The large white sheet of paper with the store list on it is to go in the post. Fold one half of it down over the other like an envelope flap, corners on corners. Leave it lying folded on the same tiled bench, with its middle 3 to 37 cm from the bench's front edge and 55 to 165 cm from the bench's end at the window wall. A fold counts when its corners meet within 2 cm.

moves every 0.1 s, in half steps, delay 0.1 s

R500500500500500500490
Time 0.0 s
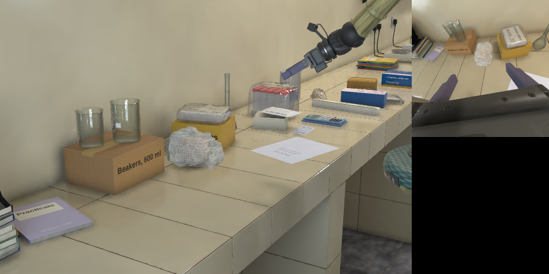C516 R562576693418554518525506597110e647496633

R505508510497506494500
R511520525492514483500
R514528537488520477500
R515532543487522475500
R517534542487524475500
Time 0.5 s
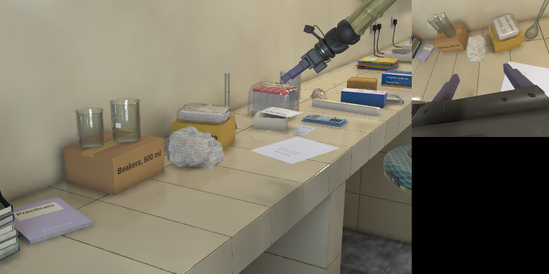C516 R564581700430567523538509592100e644497636

R517536542488524477500
R517540544490524477500
R519546548490526477500
R520550552490528479500
R522554552492528481500
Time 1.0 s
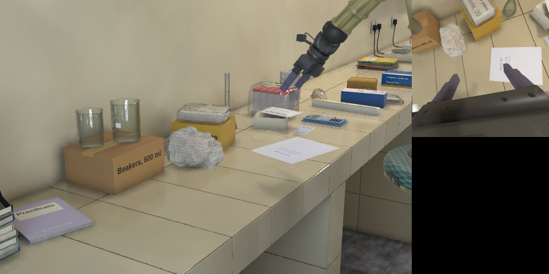C516 R569591712449581529558508581100e637499642

R522560556494530483500
R523568562494530483500
R523574564497530486500
R523576564501528490500
R520572558506526495500
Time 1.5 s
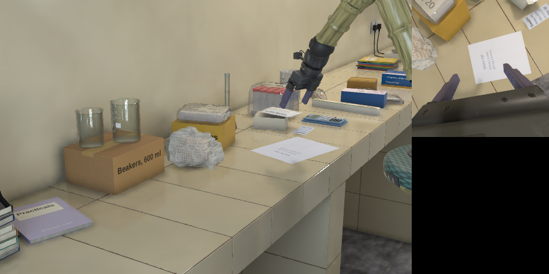C516 R575611730473589536580501560100e616509654

R518568552508522499500
R515566549508520503500
R513566547511518507500
R513566545513516509500
R512564541513514511500
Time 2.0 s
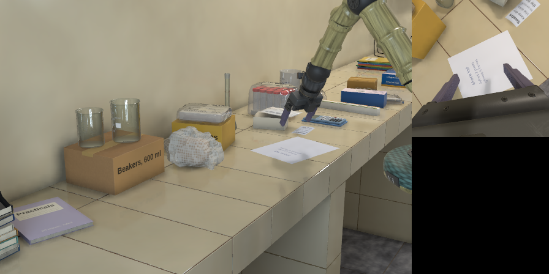C516 R579628742478585547589499545100e612517667

R509548531511510509500
R504520516507504505500
R498502502
R498498498
hold
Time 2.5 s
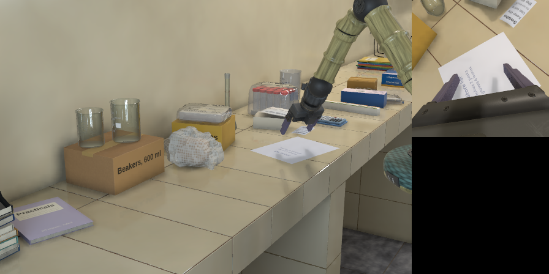C516 R580636747477581554592500540100e621524683

R498512504
R496534504
R495554507500502500500
R497562506
R496554502
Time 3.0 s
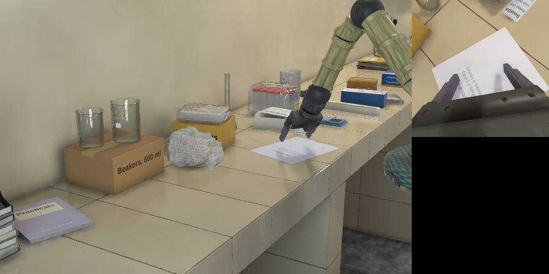C516 R579647749477581554592500539100e620532690

R496538500
R498526500
R500522498
R500524498
hold
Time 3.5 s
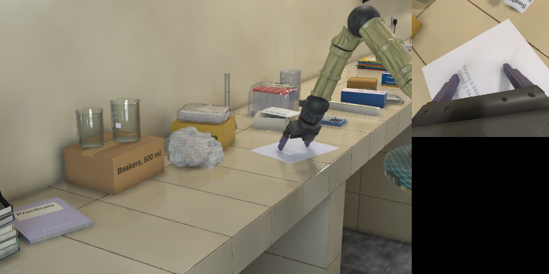C516 R579652749477580556592499539100e620536694

R502524498
hold
hold
R489518471
R476512442
R463510413494498501500
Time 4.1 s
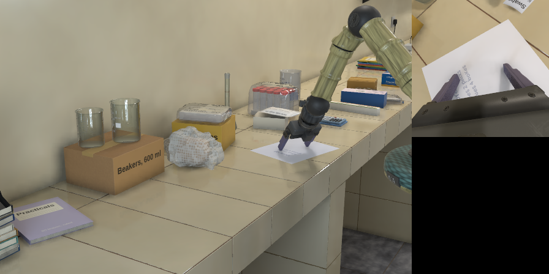C516 R578652748477580556592499539100e619536693

R455510400
R453510396
R453510394
R452510392496498500500
R452510392
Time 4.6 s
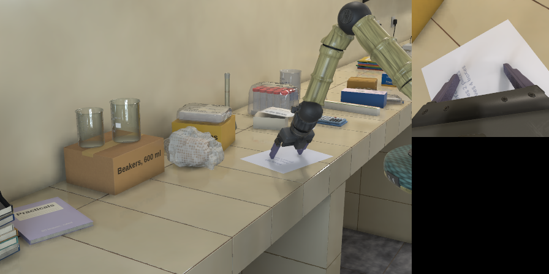C516 R566652721477580555592499540100e606532681

R455510394
R454510392
R454510392
R452510392
R453510394494498501500
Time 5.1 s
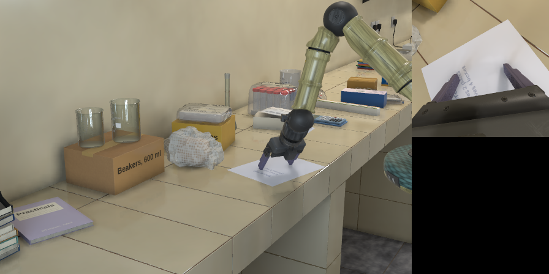C516 R555652696476580555591499541100e595532670

R455510394e459512450
R454510392e459516450
R454510392e458518448
R453510394496498500500e460520446
R453510394e462522444
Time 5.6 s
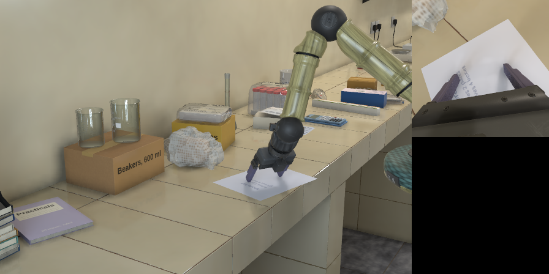C516 R543652669476580555591499541100e584534655

R455510394e464524443
R454510392e466526443
R455510394e466528445
R455510398e468530445
R458510406e472530449
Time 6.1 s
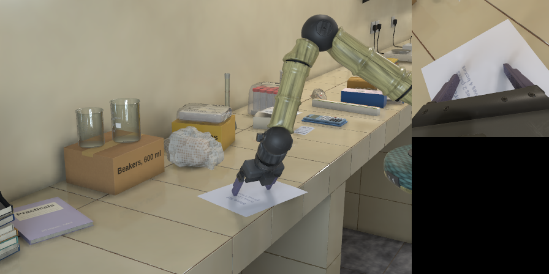C516 R531652642475580554591499542100e575539639

R463510415496498500500
R470510429
R476510442
R484510465
R494510485
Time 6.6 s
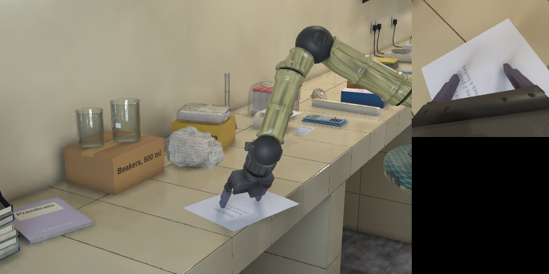C516 R522652621475580554591500542100e570545626

hold
hold
R498484496496504515500
R497458494493508529500
R501448492494510535500e527456493
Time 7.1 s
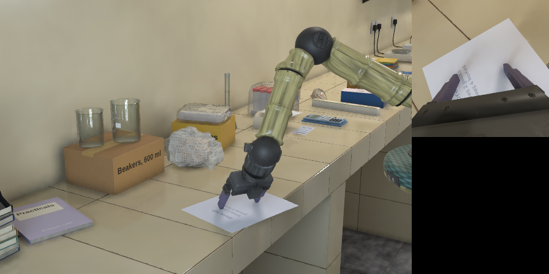C516 R521651620473580554591503542100e571544626

R511458489496512535500e523466490
R522468484496512535500e520472478
R538474476496512535500e519474470
R553476470496512537500e516480462
R563478467496512535500e513486456
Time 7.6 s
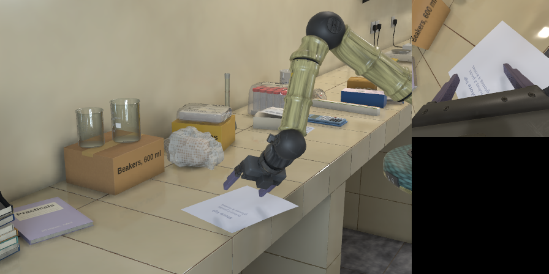C516 R527639616451569554587538531100e578533619

R567480467496512535500e509492453
R569482469496512535500
R566486473496512535500
R558490478496514535500
R547492487496514535500
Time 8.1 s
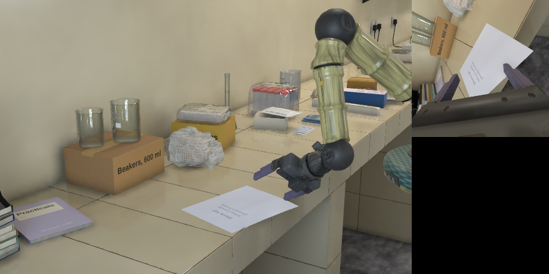C516 R545634607436552557572566520100e579534605

R536496496498512534500
R528502503498512534500
R525510505495514533500e479554458
R523518506495512533500
R523524506496512535500e486568441
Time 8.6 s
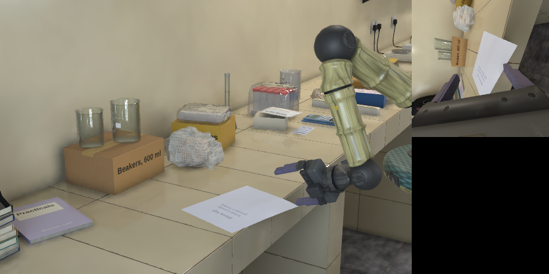C516 R553635607430533563549587510100e575546592

R526530503496512535500e496570426
R521538504496512535500e504574419
R515544506498512534500e506580423
R513548507498512534500e511586428
R513552505496512535500e520586427
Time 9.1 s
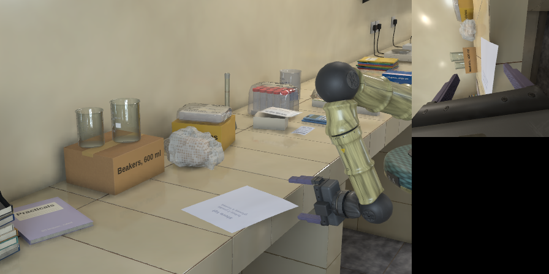C516 R558643608428513569522598504100e576562576

R508552503495512531500e529580431
R506534501496508519500e520546458
R504510502499502506500
R502500502
hold
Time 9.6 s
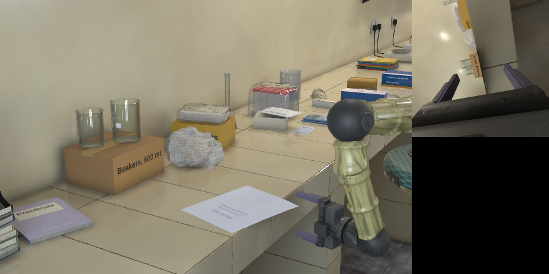C516 R560653608432500574500600500100e580578562

R500500498
hold
R489500513500500500460
R469500533500500500460
R458500545500500500460
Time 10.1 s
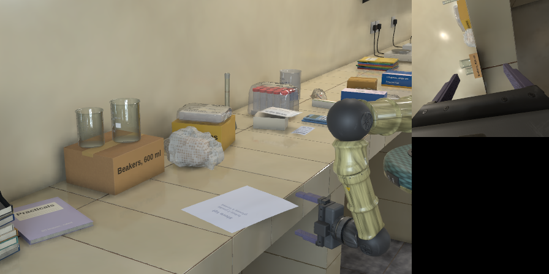C516 R558653610432500573500600500079e578578564

R462498542500500500460
R473498529500500500460
R484500516500500500471
R493500507
hold
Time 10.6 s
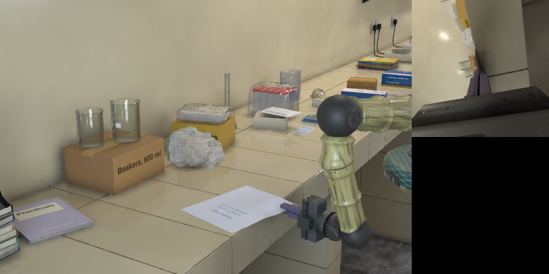C516 R551653618432500574500600500002e575577569

hold
hold
R500482500504500485500
R498464500511500471500e504440518
R500466500514500464500e504438522
R500478500514498464500
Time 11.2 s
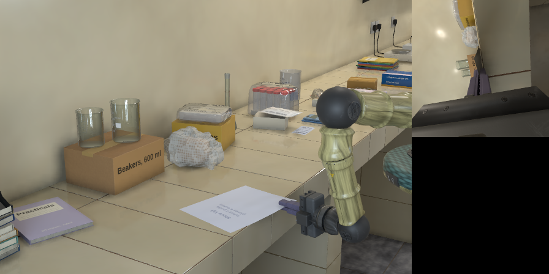C516 R550650618433504574511599504002e575571571

R496484498514498464500
R493486495515500466500
R493484495515500466500
R493484495514500464500
R492482497514500464500
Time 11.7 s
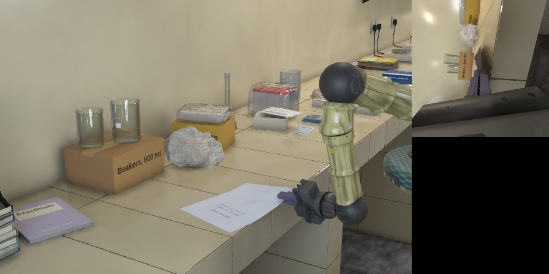C516 R549644618437517575545587518002e578556576

R490482497514498464500
R487480495514498464500
R487480495516500464500e506466521
R487478495517500466500e505468524
R485476496515500466500
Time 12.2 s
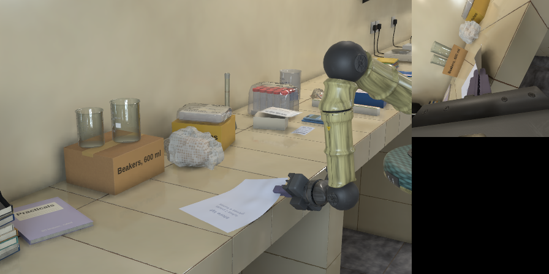C516 R546640617443526578569567528002e580547580

R485476494517498466500
R485478494519498466500
R483478492519496466500
R483480492519496468500
R483482492521496470500
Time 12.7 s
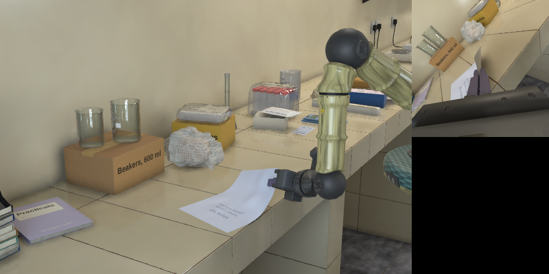C516 R542634615451530582585536537002e582541584

R487482489523494469500
R485484488523494467500
R481488490521494468500
R481492492521494470500
R483494492523494469500e490514499
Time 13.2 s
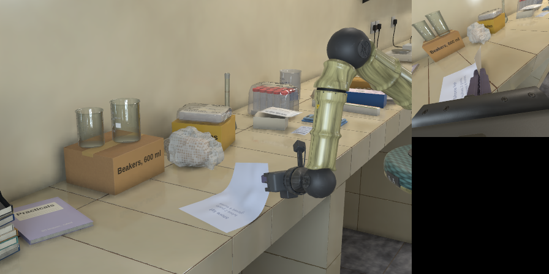C516 R538630612456527585589502545002e582541584

R485494488523492469500e490516499
R485496488521492470500
R487498487519492470500
R487498487519492468500
R486498485521490468500
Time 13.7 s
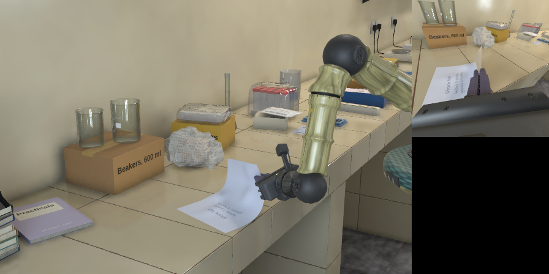C516 R533628609458522588582467547002e580545583

R486500485521488470500
R486502483521486472500
R488504483519486474500
R493504491510492483500
hold
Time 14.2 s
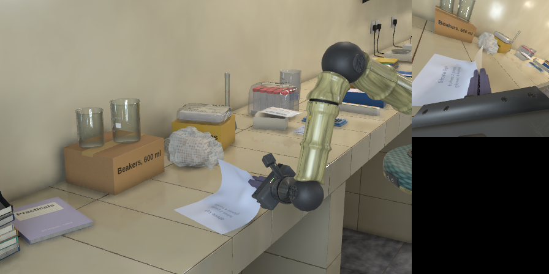C516 R529629605454518587563437546002e579549580

R500500500
R500500498
hold
hold
R500498500502500500500
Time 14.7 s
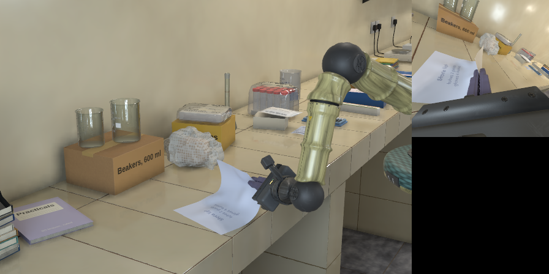C516 R529629604454518587561436546002e579549580

hold
hold
R491504493507494487500
R482510484516488476500
R480512478519484472500
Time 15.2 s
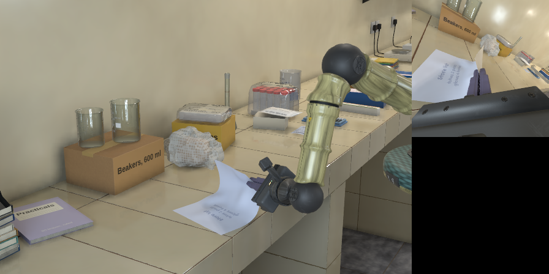C516 R527629603452517586556430545002e579550579

R483510476519482472500e493516495
R479510476517482472500
R476514478517484470500
R475516476517482470500
R479516474515480472500
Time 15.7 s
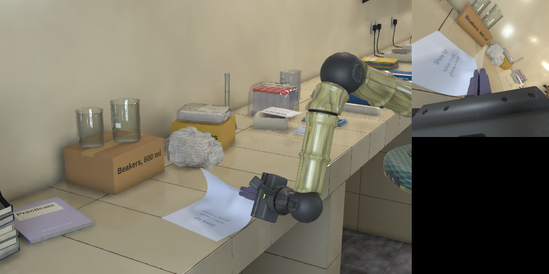C516 R521634595443517580524410536002e578555577

R479520472515480472500
R477524468513480470500
R472526467509482469500
R466530465507486467500
R462536466500488466500
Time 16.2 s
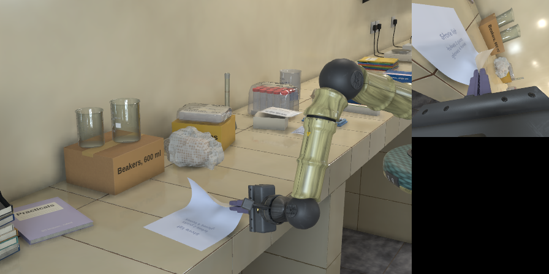C516 R514640587437526573492404527002e577559576

R460538462496490466500
R471524473496494478500
R489510489
hold
R502498500
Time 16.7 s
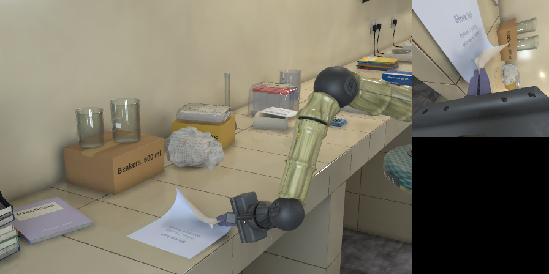C516 R508646582439538570475407528002e575562577

hold
hold
hold
R502500504e495500511
Re495500511
hold
